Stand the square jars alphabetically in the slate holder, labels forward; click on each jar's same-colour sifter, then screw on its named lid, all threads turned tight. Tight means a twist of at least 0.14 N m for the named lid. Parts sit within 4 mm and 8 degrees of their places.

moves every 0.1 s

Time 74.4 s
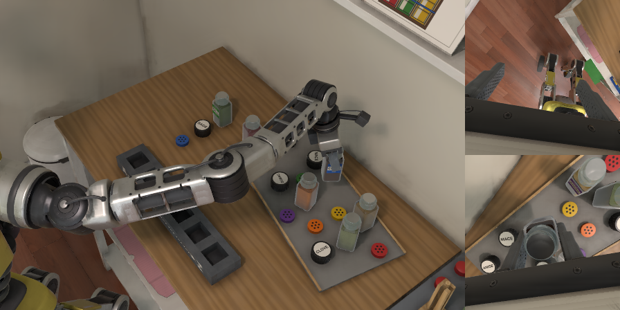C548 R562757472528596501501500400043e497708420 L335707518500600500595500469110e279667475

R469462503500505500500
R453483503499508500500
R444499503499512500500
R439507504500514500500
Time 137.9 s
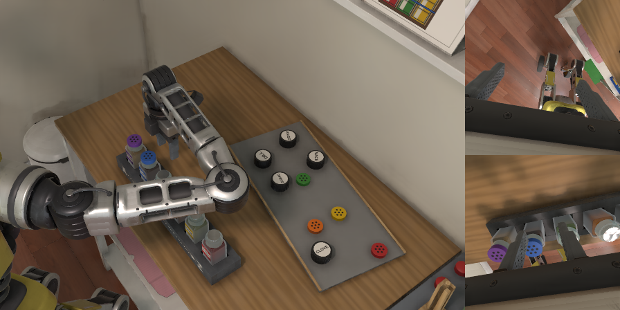C548 R463757481500600500560500420048e498721422 L335707518500600500595500469110e279668475

R564512502500503500500
R566516502500503500500
R566516502500503499506
R566516502500503499500
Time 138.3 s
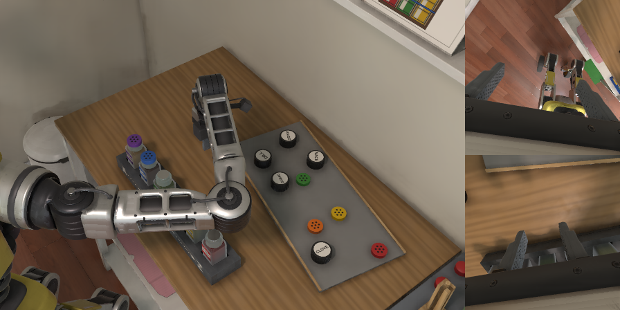C548 R491763482499600500556500417054e499723412 L335707518500600500595500469110e279668475

R566516502500503499500
R567516502500503499500
R566515503501503499500e500500510
R566516503501503499500e500499516
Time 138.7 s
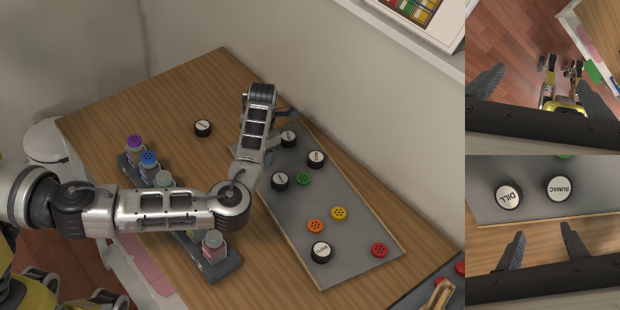C548 R516769482499600500553500415054e499724414 L335707518500600500595500469110e279667475

R564515503500503499500
R558515503500502499500
R548514503
R535515502500501498500
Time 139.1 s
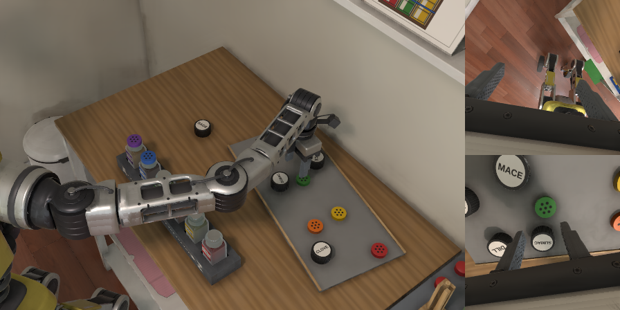C548 R542776483499600500550501413054e497725426 L335707518500600500595500469110e279668475

R522514502
R511509502
hold
hold
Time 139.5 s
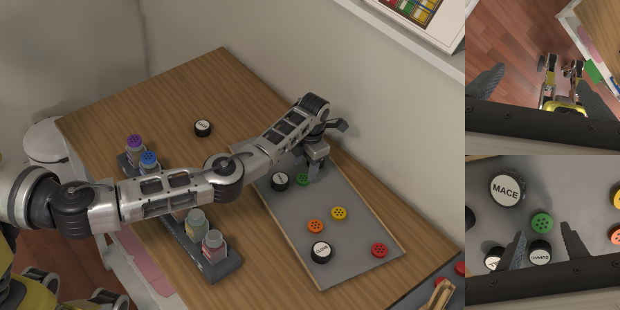C548 R546779483500600500550500413054e495726433 L335707518500600500595500469110e279668475

R500509501
R500518501
R500522501
R500520501
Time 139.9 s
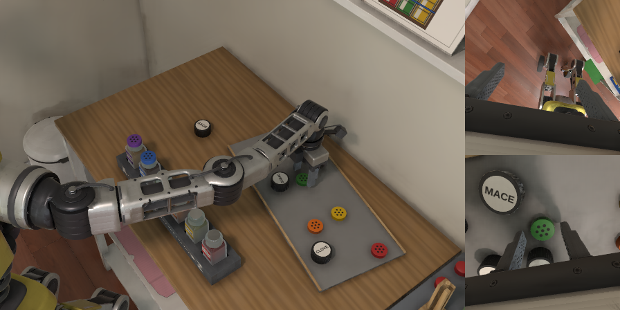C548 R547786484500600500550500413054e495728433 L335707518500600500595500469110e279668475

R500514500
R500507500501500500460
R500502500500500500460
R500500500500500500461
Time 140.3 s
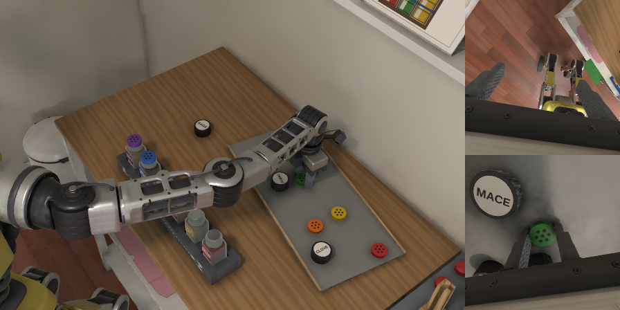C548 R547789484500600500550500413037e495730433 L335707518500600500595500469110e279668475

hold
R500500500
hold
hold
R498488500
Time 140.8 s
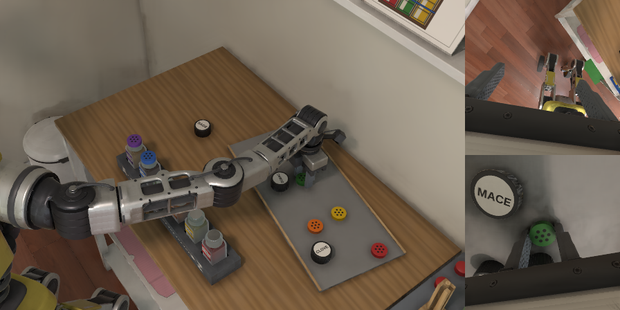C548 R547789484500600500550500413037e495730433 L335707518500600500595500469110e279668475

R495475499
R486463497
R475459495
R462462492
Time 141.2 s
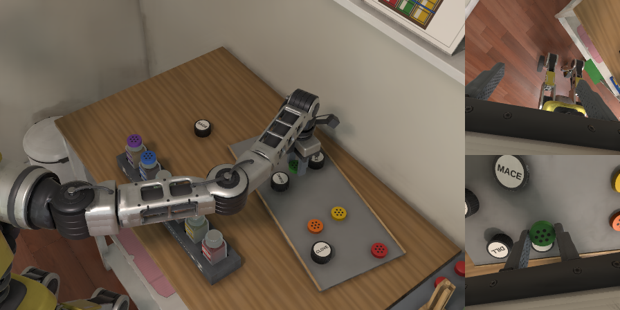C548 R539773482501600501550500413037e497725425 L335707518500600500595500469110e279668475

R451469490
R443477488
R439483488500499501500
R437487488
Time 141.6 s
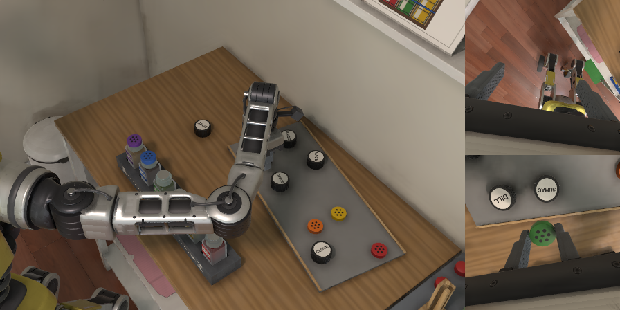C548 R515764477502600501550500414037e499723409 L335707518500600500595500469110e279668475

R436489487
R436490487499499502500
R436490487
R436490488
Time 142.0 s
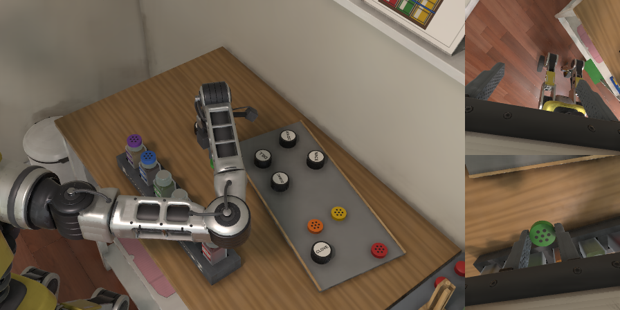C548 R488759472501600500551500414037e498723403 L335707518500600500595500469110e279668475

R436491488500499501500
R440493489
R446495490e500495513
R458499492e500495514
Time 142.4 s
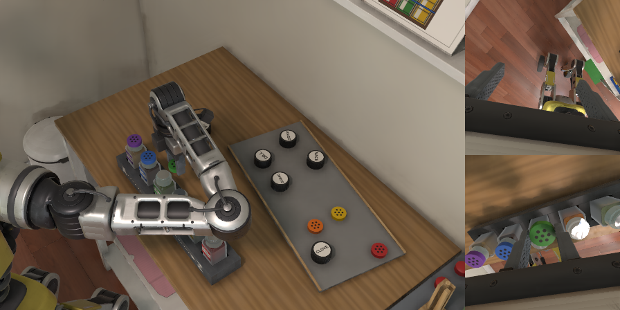C548 R464756467501600501552500415037e499722406 L335707518500600500595500469110e279667475

R469503494e500497511
R483504497
hold
R499500500
hold
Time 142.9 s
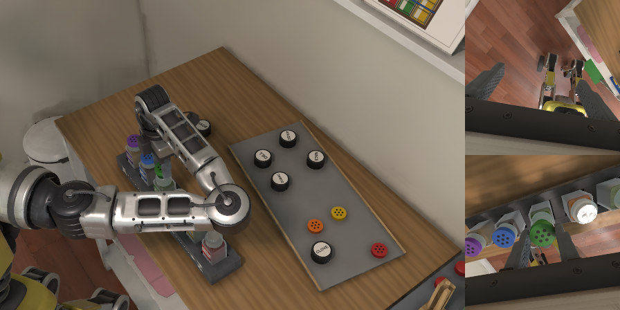C548 R458758466500600500552500415037e499721409 L335707518500600500595500469110e279667475

hold
R500505501
R500511502
R499514501
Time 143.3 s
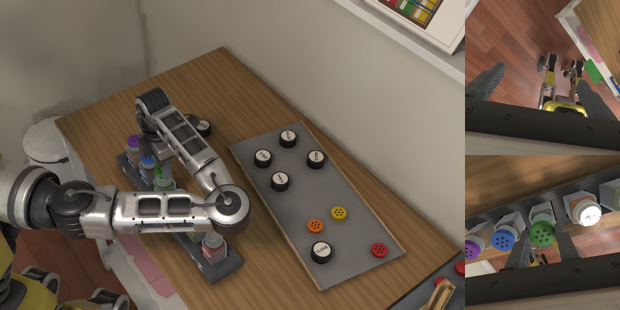C548 R458760466500600500552500415037e499721409 L335707518500600500595500469110e279667475

R499513500
R500512500
R500512500
R500509500
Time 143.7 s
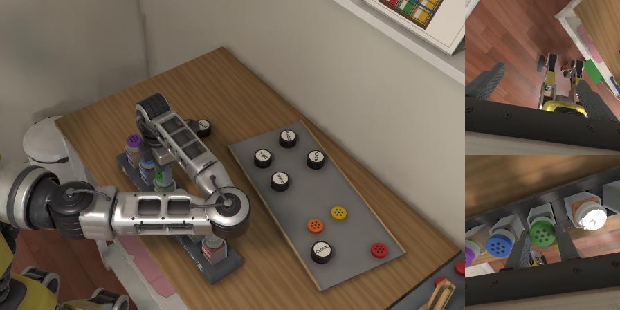C548 R458764466500600501552500414037e499722408 L335707518500600500595500469110e279667475

R500509501
R500507501
R500504501
R500503501
hold
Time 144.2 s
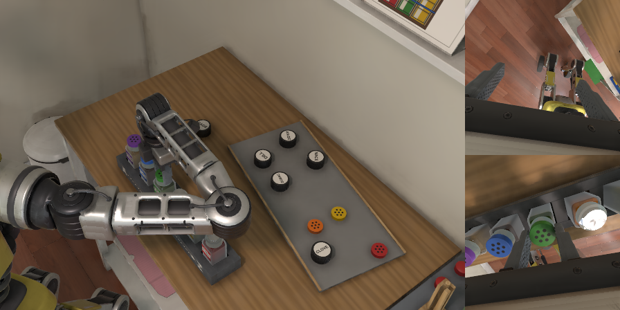C548 R458764466500600500552500414037e499722408 L335707518500600500595500469110e279668475

hold
R500500500
hold
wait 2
R500500500500500500511
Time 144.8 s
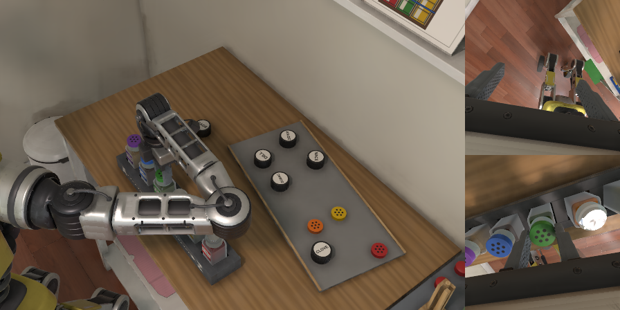C548 R458764466500600501552500415037e499722408 L335707518500600500595500469110e279668475

hold
hold
hold
R501497500
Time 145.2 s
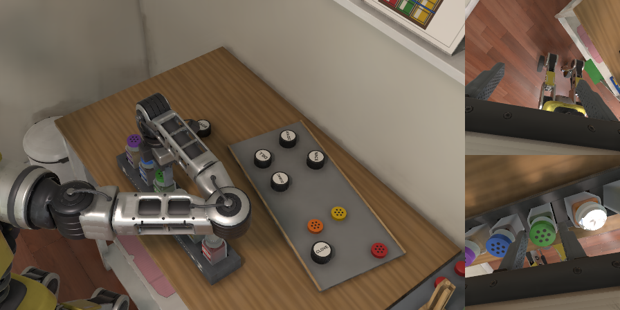C548 R458764466500600500552500415048e499722408 L335707518500600500595500469110e279667475

R503488500
R511481498
R528483494499501500500
R545491490499502500500
